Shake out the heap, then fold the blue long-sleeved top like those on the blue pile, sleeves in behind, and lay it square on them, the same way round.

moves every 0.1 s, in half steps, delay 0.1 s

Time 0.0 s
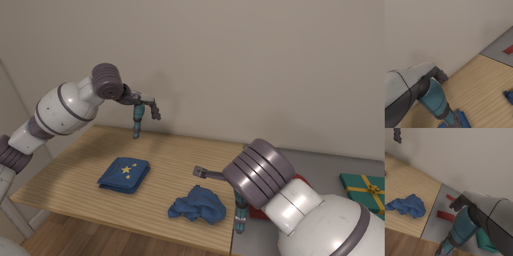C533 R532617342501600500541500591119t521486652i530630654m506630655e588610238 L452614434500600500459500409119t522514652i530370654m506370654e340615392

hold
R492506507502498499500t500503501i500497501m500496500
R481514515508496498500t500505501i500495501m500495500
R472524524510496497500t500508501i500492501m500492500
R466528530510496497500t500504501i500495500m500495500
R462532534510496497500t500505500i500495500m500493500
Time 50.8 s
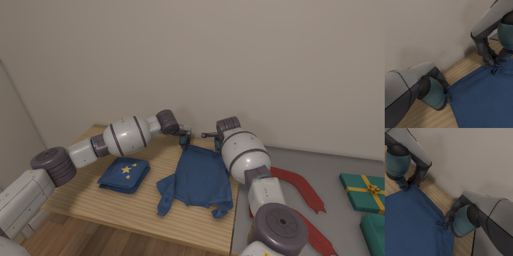C533 R527678464499600499504501600000t519554651i530568655m505568655e545625325 L484678475500600500465500406000t520448651i528431654m505434652e373631396

hold
R500500500
hold
L499500503
hold
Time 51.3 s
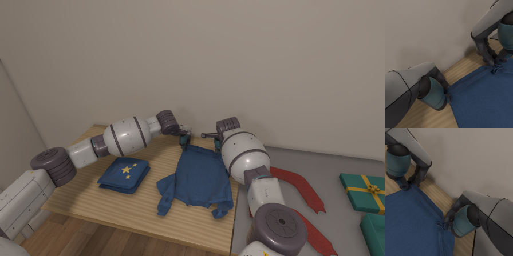C533 R527678464499600500504500600000t519554651i530568655m505568655e544625325 L484678476500600500465500406000t520448651i528431654m505434652e373631396

hold
hold
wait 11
R502504499t507527488i499478490m501488494 L500504500t505472487i501523490m501506497
R501506502t505514495i499487495m501493497 L501506502t503486495i502513495m501502500
R502508504t503495501i500501499m501502499 L499508503t501505501i500499499m500494502
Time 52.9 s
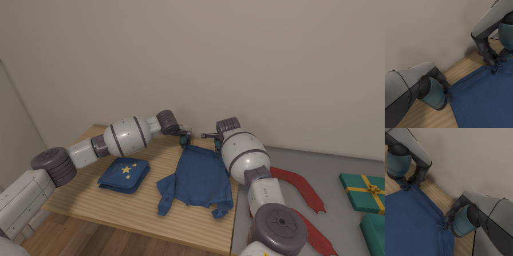C533 R527678464499600500504500600000t518554651i530568655m505568655e545625325 L484678476500600500465500406000t522447651i532432654m506435652e373632396

R502506504t503492503i500501500m501501500 L499506503t499508502i498497500
R501504502t503488503i500505500m501504499 L499504503t500513502i498493500m500491502
R499500503t503491502i499503500m500502500 L502500504t500510502i499496500m500496501
Rt501492500i500505500m500505500 L504500503t500507501i499495501m500495501
R501498502t500499500i500501500m500501500 L503500505t500502500i500498500m500498500
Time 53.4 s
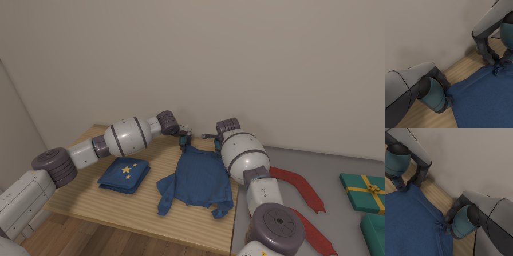C533 R527679465499600500504500600009t522543654i530572654m506572654e544626326 L484679477500600500465500406012t521459653i530426654m506426654e374632395

R502498504t499498500i500503500m500503500 L503500505t500503500i500495500m500495500
R500498504 L503498505t500501500i500499500m500499500
R500498504t500496500i500505500m500505500 L501498506t500504500i500496500m500496500
R502498504t500499500i500501500m500501500 L502498508t500502500i500499500m500499500
R502498504t500497499i500503500m500504500 L502498508t500505500i500495500m500495500
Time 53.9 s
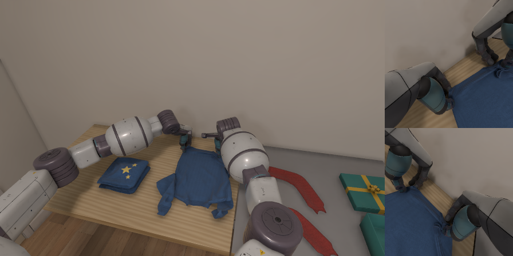C533 R528679466499600500504500600017t521539654i530577654m506577654e543626327 L485679478500600500465500406020t521462653i530422654m506422655e375632395

R500496504t500499500i500501500m500501500 L502498508t500501500i500499500m500499500e508490502
R501492506t500496500i500505500m500504500 L501494511t500504500i500496500m500496500
R503488505t500498500i500502500m500501500 L502490512t500501500i500499500m500499500
R505482504t500495500i500504500m500504500 L503484514t500505500i500495500m500495500
R506476503t500499500i500501500m500501500 L503480514t500501500i500499500m500499500
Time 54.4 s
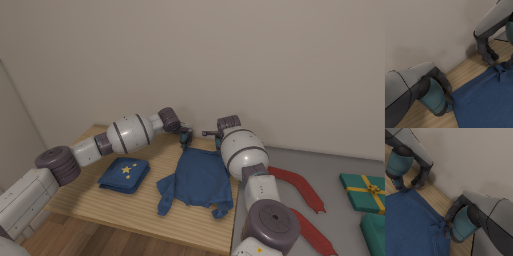C533 R528677467499600500504500600024t521536653i530581654m506580654e541625328 L486677481500600500465500406028t521466653i530418654m506418655e377630396

R506472503t500496500i500504500m500504500 L501476511t500504500i500496500m500496500
R505470502t500494500i500506500m500507500 L500474509t501501500i500499500m500499500
R506464499t500493500i500507500m500508500 L496464505t501505500i500495500m500496500
R507458496t500499500i500501500m500501500 L493456499t500501500i500499500m500499500
R510450493t500498500i500501500m500501500 L489446497t500504500i500496500m500496500
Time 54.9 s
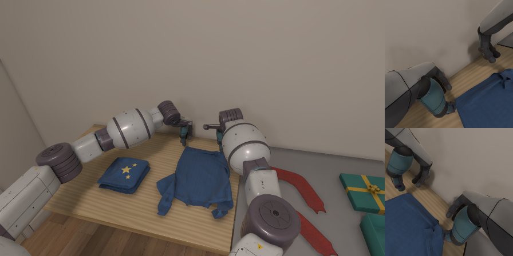C533 R530669467499600500504500600039t521529653i530588654m506588654e541621328 L485670484500600500465500406037t522471653i530413654m506413655e380627396

R511448492t500497500i500502500m500502500 L487442493t500501500i500499500m500499500e488466504
R513448491 L485442492t500503500i500497500m500497500
R512450489t500499500i500501500m500501500 L484444491i500499500m500499500
R516454484500502500500t500498500i500502500m500502500 L481452485t500503500i500498500m500497500
R520456478500506500500 L479454482498502501500m500499500
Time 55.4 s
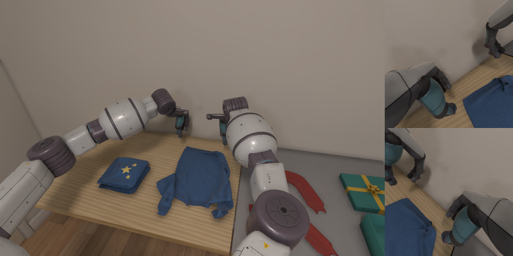C533 R533655465499600500504500600043t521526653i530589654m506590654e543614327 L481654481500600501465501406043t521474653i530410654m505410655e375620396

R524458469500506500500t500497500i500503500m500502500 L477456474498504501500t500502500i500498500m500498500
R525458459500504500500t501499500i500501500 L472456470500504500500
R529458452498506501500t501498500i500502500m500502500 L469458464t500502500i500498500m500498500
R529458448498506501500 L467458461498502501500e452478496
R529462444498504501500t500497500i500503500m500503500 L465460457498504501500t500503500i500498500m500498500
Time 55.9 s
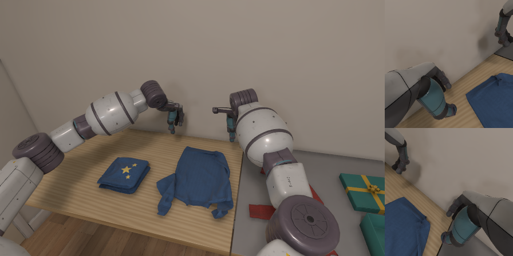C533 R540643455499600500510500600048t521524653i530592655m506593654e552609318 L474643473500600501463501407048t521476653i530408655m505408655e366616396

R529464441500504500500t500498500i500501500m500501500 L464464456t500502500
R527468445500506500500t500497500i500502500m500502500 L467470456498504501500t500503500i500498500m500498500
R526472447498506501500t500499500 L469472460t500501500
R523478451498506501500t500498500i500502500m500502500 L471476463497504499500t500502500i500498500m500498500
R520482457498504501500 L476482468i500498500
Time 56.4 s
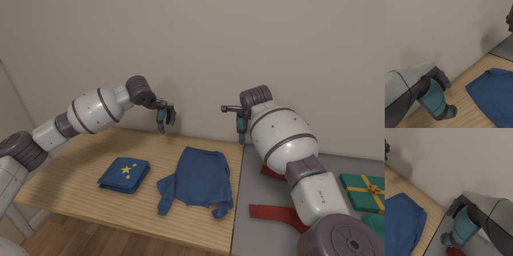C533 R548634439500600500515500599054t521521653i530595655m505595655e564605305 L465634462500600501460501408053t521479653i530405655m505405655e353613395

R512488475 L485492481498502501500
R505496493t500499500
hold
hold
hold
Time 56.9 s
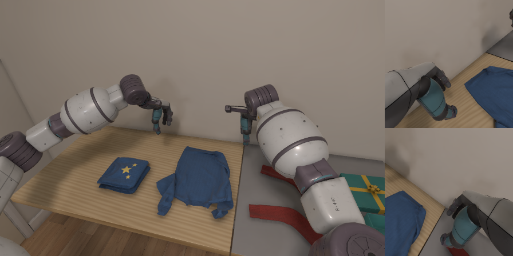C533 R550633435499600500516500599056t521520653i530596655m505596655e567605300 L462632458500600500459500409056t521480653i530404655m505404655e348613394

hold
R501498497 L501498497
L502498499
hold
hold
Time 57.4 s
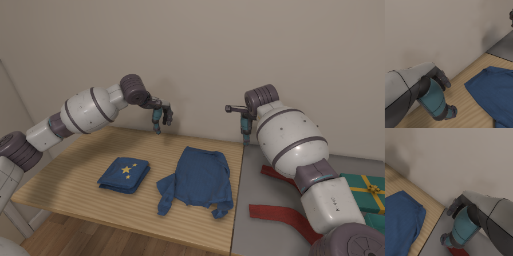C533 R550632435499600500516500599056t521520653i530596655m505596655e567605300 L463632458500600500459500409056t521480653i530404655m505404655e349613394

hold
L502506504502510499500t501499500i500501500m500501500e496500500
Re500494500 L505514509502520499500t501498500i500502500m500502500
L508520514500524500500t501497500
L510522515499524498500t500493499i500504499m501503499
R500502500 L510526515501524497500t500498500i500502500m500502500
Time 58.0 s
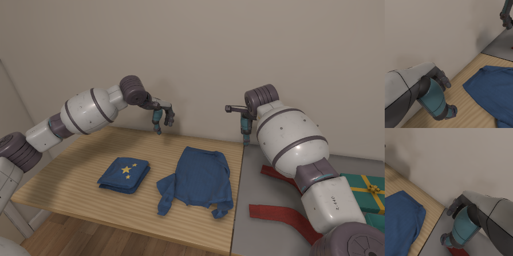C533 R550632435499600500516500599056t521520653i530596655m505596655e567604299 L464634460500600500448500414053t521478653i530405655m505405655e348614394

L513526516502524499500t500495500i500504500m500503500
L512526518502524499500t500501500i500500501m500501500
L514528517501524497500t500499500i500501500m500501500
L514532517501524497500t500492499i500505499m500504499
L514532517502524499500t500498501i500503500m500503500
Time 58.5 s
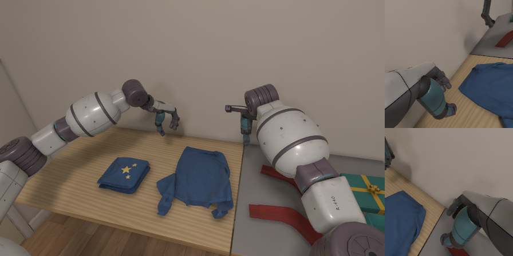C533 R550632435499600500516500599056t521520653i530596655m505596655e567604300 L467641464501600501430501429046t522475653i530408655m506408654e350619395

L513532516502524499500t500497500i500503500m500502500e514514501
L515532515501524497500t500503501i500499501e517514502
L515530515501522497500t500499500i500501500e520516503
L513534516500522500500t500495499i500503499m500502499e524518503
L515532515502524499500t500499500i500502500m500502500
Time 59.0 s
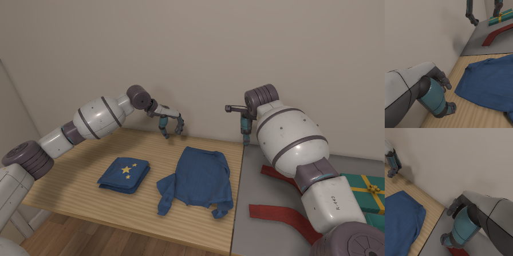C533 R550632435499600500516500599056t521520653i530596655m505596655e567604299 L471650469503600501416503446040t522471653i530411655m506411654e355624395

L516530512502524499500t500496500i500503500m500501500
L512530509502522499500t500502501i500499501
L512530509499520498500t500499500i500501500
L513532511499520498500t500501500m500502500
L516532509502520499500m500501500
